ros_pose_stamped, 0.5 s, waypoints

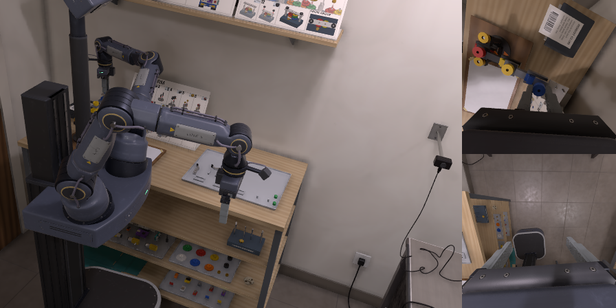R 528 -189 360, 0 0 -100, 0 -100 0, 110. L -283 647 217, 0 0 -100, -20 98 0, 25. Base. Camera 665 -1159 1136, -13 84 -52, 97 23 13
right_pose: {position: {x: 0.5275, y: -0.1886, z: 0.3598}, orientation: {x: 1.000, y: -0.001, z: 0.000, w: 0.001}}
right_gripper: {position: 0.1100}
left_pose: {position: {x: -0.2830, y: 0.6470, z: 0.2167}, orientation: {x: -0.100, y: 0.995, z: -0.002, w: 0.002}}
left_gripper: {position: 0.0250}
base: {forward: 0.0000, left: 0.0000, turn_left: 0.000}

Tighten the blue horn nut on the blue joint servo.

right_pose: {position: {x: 0.5275, y: -0.1882, z: 0.3596}, orientation: {x: 1.000, y: -0.001, z: 0.000, w: 0.001}}
left_pose: {position: {x: -0.2824, y: 0.6472, z: 0.2163}, orientation: {x: 0.409, y: 0.913, z: 0.000, w: 0.001}}
left_gripper: {position: 0.0140}
